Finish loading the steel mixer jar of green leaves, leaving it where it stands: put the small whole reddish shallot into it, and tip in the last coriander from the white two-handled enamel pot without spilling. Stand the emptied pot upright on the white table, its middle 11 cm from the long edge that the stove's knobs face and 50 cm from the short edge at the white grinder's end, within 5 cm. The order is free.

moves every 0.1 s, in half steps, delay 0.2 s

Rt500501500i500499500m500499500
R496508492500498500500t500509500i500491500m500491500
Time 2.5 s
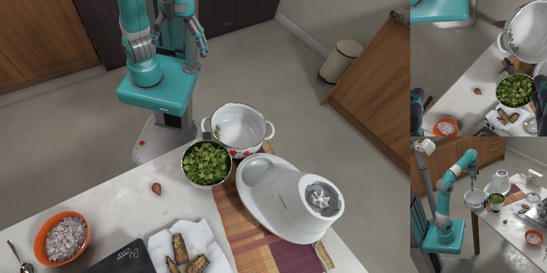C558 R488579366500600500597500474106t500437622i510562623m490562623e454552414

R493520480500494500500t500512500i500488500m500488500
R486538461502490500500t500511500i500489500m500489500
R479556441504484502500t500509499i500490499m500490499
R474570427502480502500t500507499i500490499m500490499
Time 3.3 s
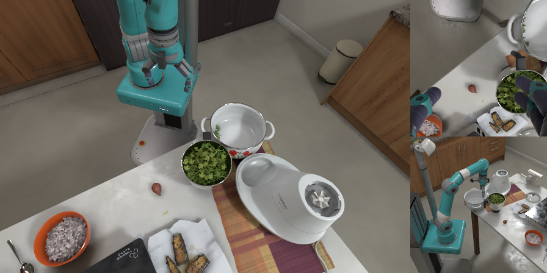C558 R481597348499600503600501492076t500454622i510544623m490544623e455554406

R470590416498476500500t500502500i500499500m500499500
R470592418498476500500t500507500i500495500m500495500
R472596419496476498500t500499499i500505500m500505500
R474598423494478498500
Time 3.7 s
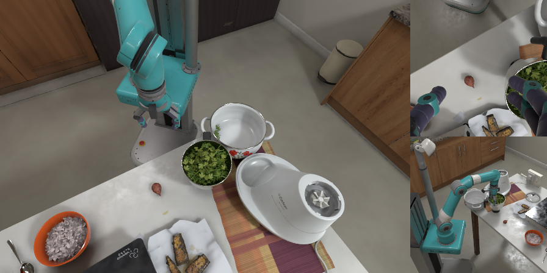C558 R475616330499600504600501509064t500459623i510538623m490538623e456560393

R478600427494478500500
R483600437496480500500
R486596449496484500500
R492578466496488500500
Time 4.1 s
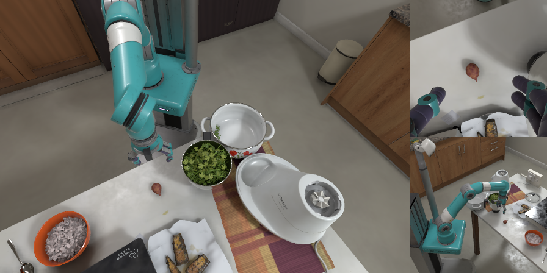C558 R469637315499600502597500525069t500458622i510541624m490541624e456570379

R497556480
R499530488496496500500
R498512496
hold
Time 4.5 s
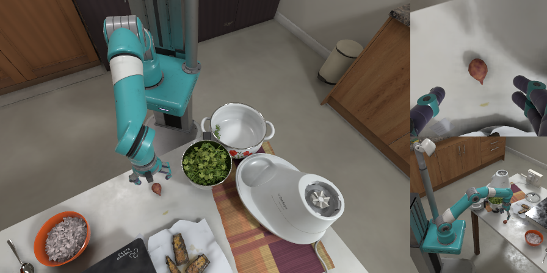C558 R468652308500600501595500532070t500458622i510542623m490542623e456578371

hold
R500502500t500502500
R500516498t500506500i500496500m500496500
R500530498
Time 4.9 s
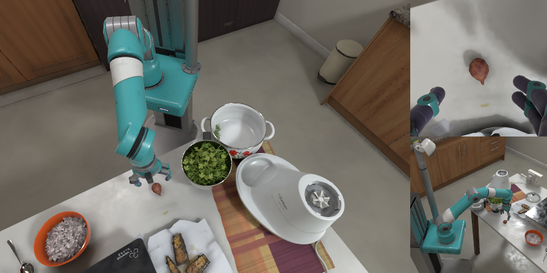C558 R468653308500600500594500533069t500458622i510542623m490542623e456578370

R500544498502500498500t500504500i500496500m500496500
R500550500i500496500m500496500
R500548500i500496500m500496500
R500542500t500501500i500495500m500495500
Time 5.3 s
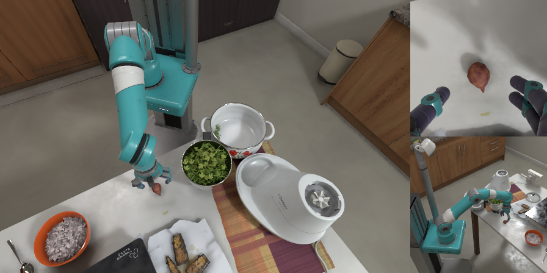C558 R468660308500600501594499533061t500463622i510538623m490538623e456581369

R500536500t500504500i500495500m500495500
R500530500t500505500i500495500m500495500
R500518500t500505500i500495500m500495500
Rt500505500i500495500m500495500
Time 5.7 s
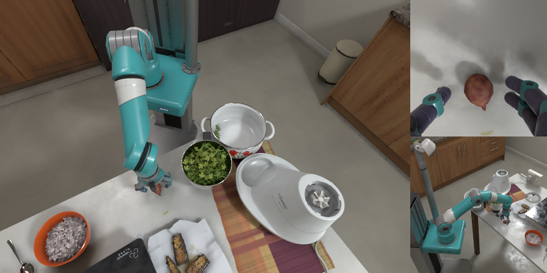C558 R468669308500600501594499533054t500465622i510533623m490533623e456584366

Rt500505500i500495500m500495500
Rt500505500i500495500m500495500
Rt500505500i500494500m500494500
Rt500505500i500494500m500494500
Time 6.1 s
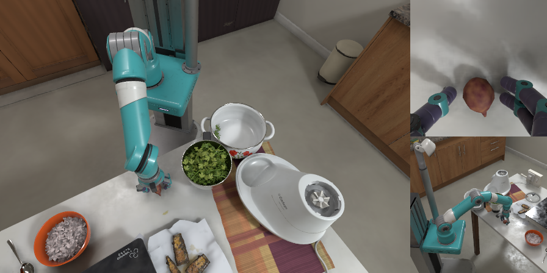C558 R468670308501600501594499533043t500471622i510528624m490528624e456585366

Rt500505500i500494500m500494500
Rt500505500i500494500m500494500
Rt500505500i500494500m500494500
Rt500505500i500494500m500494500
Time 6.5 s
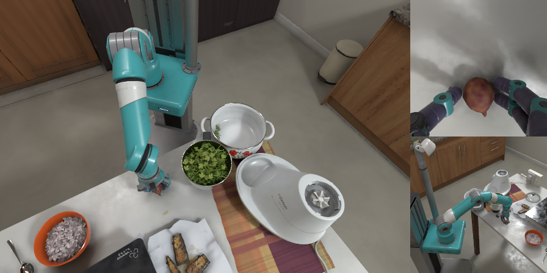C558 R468670308501600501594499533031t500476622i510521624m490521624e456585366

Rt500500499i500494500m500499500
Rt500502499i500498499m500497499
R500498500t500507498i500496498m500494498
R500484500t500512497i500494497m500491497
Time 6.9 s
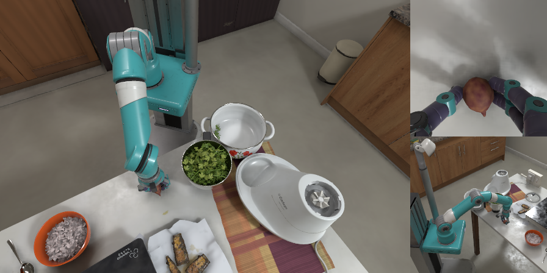C558 R468670308501600501594499533027t500477622i510516624m490519624e456585366

R500462500t500511497i500495498m500493498
R504434502500504500500
R510412504500506498500i500495498m500492497
R522398509500510496500i500494498
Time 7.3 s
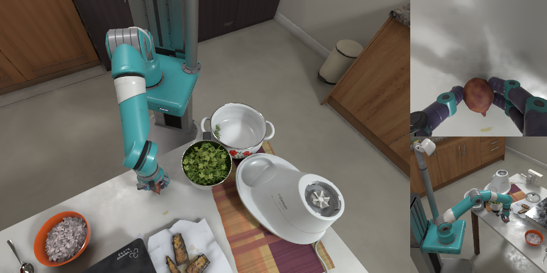C558 R468665308501600500595499533024t500479622i510516623m490519624e456583367

R533390514500514494500t500510497i500493498m500490497
R551394519502516492500t500512496i500492498
R567404523502516490500m500489497
R583422528503516488500
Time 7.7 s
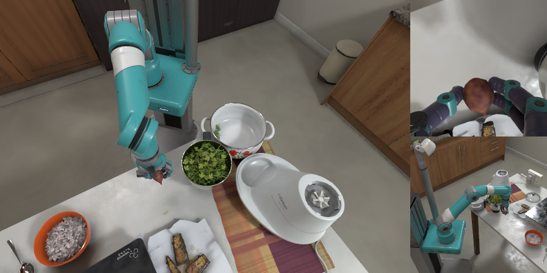C558 R474643310504600500597496524024t500479622i510516623m490519623e457576373

R594440535503514488500
R604466537503512488500
R604492535505512488500
R577524524502508490500
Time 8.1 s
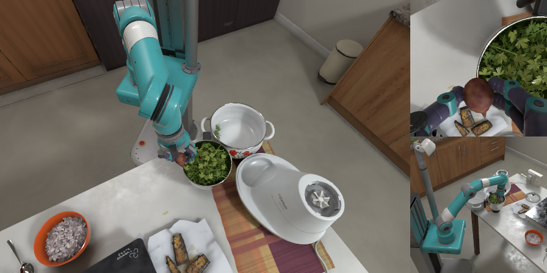C558 R495627317512599500598488513024t500479622i510516623m490519623e464572378

R545548514502504494500
R518550507
R504540500
R500532500
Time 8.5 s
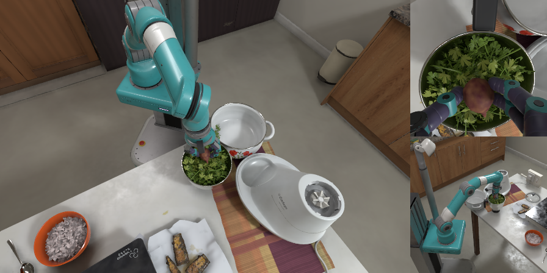C558 R506633321516599501598484508024t500479622i510516623m490519623e468573379

R498528500
R498516500
hold
R500500500
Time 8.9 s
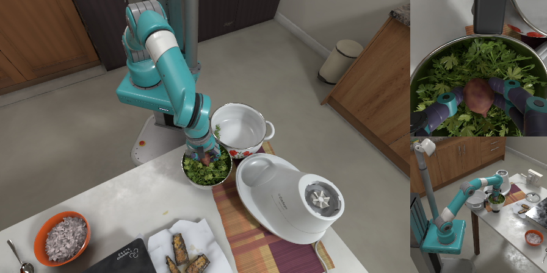C558 R506640321517599501598483509024t500479622i510516623m490519623e468574379

hold
hold
hold
hold
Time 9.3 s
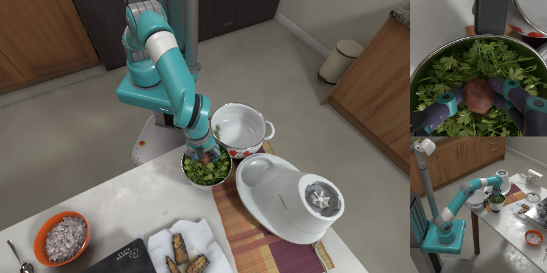C558 R506640321517599501598483509024t500479622i510516623m490519623e468574379

hold
hold
hold
hold
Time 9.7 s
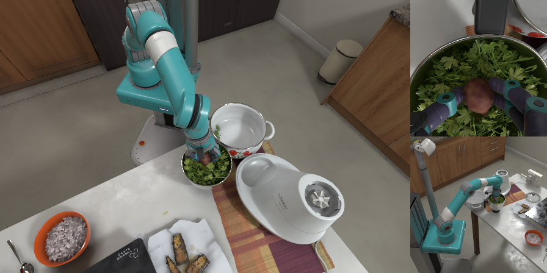C558 R506640321517599501598483509024t500479622i510516623m490519623e468574379

hold
hold
hold
Rt500509497i500495498m500493498
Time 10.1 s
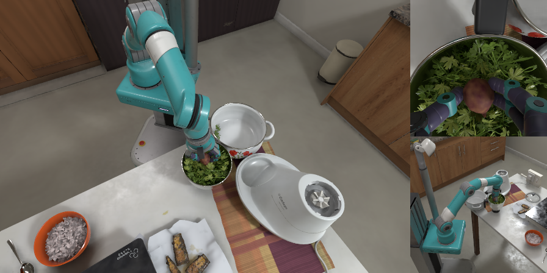C558 R506640321517599501598483509024t500479622i510516623m490519623e468574379

Rt500495501i500509501m500507501
Rt500479501i500523501m500523500
Rt500473500i500525501m500527499
Rt500475499i500525499m500524499
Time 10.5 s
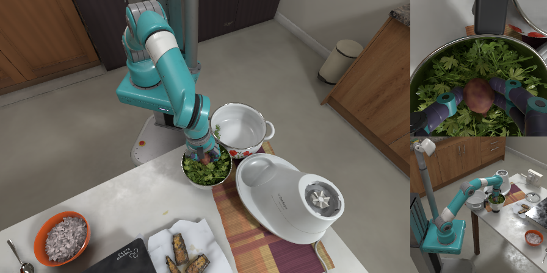C558 R506640321517599501598483509028t500478622i510519623m490521624e468574379

Rt500482498m500513499
Rt500488498i500508499
Rt500492498
hold
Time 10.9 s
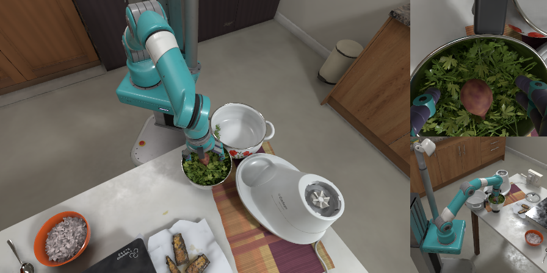C558 R506640321517599501598483509080t500451622i510545623m490546623e468574379

Rt500498499
R500490500t500499500
R500472500t500501500
R495454512500502498500
